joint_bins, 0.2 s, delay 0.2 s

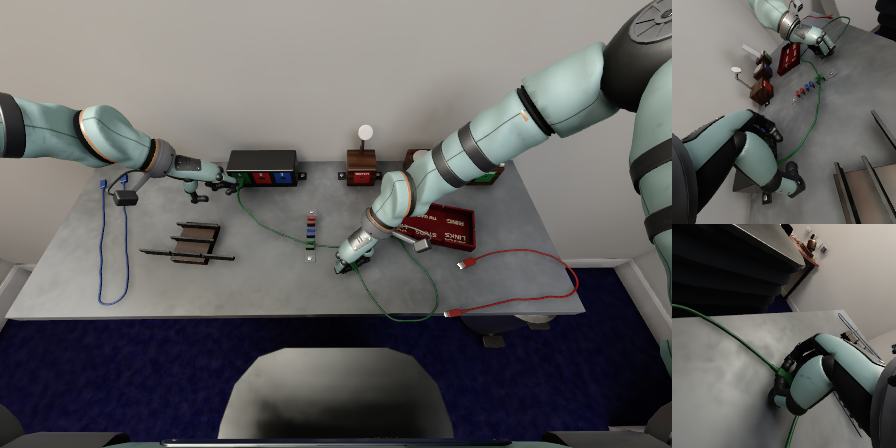R joints 112 36 -131 109 -12 20 74, 353 -36 -4, -5 -4 -100, -41 91 -2, 2, tips 15 28 89, 16 50 90, 5 36 61. L joints 117 77 -135 108 -30 26 99, 471 243 82, -1 0 -100, -35 94 0, 21, tips 13 -16 90, 14 -62 91, 5 -36 62. Torso joints 210. Base. Head 0 50. Camera 154 2 515, 51 0 -86, 0 -100 0

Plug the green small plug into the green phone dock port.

133 129 128 131 129 129 130 0 128 128 128 128 127 128 128 128 127 128 128 128 128 128 128 128 66 128 128 128 128 128 128 128 128 128 128 128 128 128 128 128
